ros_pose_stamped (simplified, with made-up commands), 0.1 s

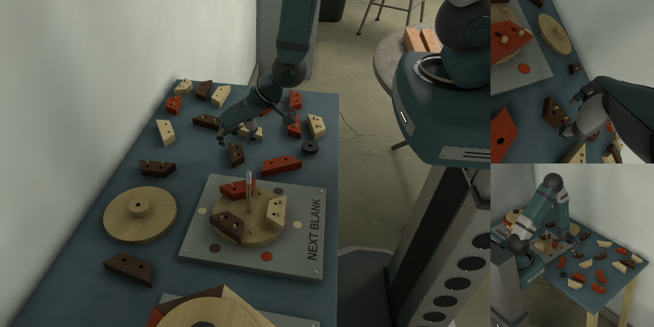R 494 -10 54, 6 -22 -97, 97 26 0, 31, tips 15 15 125, 16 78 125, 7 43 74. Base. Camera 365 713 631, 11 -74 -66, -99 -14 -1
pose: {position: {x: 0.4941, y: -0.0102, z: 0.0539}, orientation: {x: 0.605, y: 0.788, z: -0.068, w: 0.090}}
gripper: {position: 0.0306}
thumb: {thumb_x: 0.0153, thumb_y: 0.0153, thumb_z: 0.1247}
index: {index_x: 0.0157, index_y: 0.0785, index_z: 0.1253}
middle: {middle_x: 0.0065, middle_y: 0.0432, middle_z: 0.0741}
base: {forward: 0.0000, left: 0.0000, turn_left: 0.000}

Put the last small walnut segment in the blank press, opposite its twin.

pose: {position: {x: 0.4943, y: -0.0102, z: 0.0479}, orientation: {x: 0.602, y: 0.790, z: -0.069, w: 0.095}}
gripper: {position: 0.0308}
thumb: {thumb_x: 0.0154, thumb_y: 0.0150, thumb_z: 0.1247}
index: {index_x: 0.0157, index_y: 0.0786, index_z: 0.1253}
middle: {middle_x: 0.0065, middle_y: 0.0432, middle_z: 0.0742}
base: {forward: 0.0001, left: 0.0000, turn_left: 0.000}
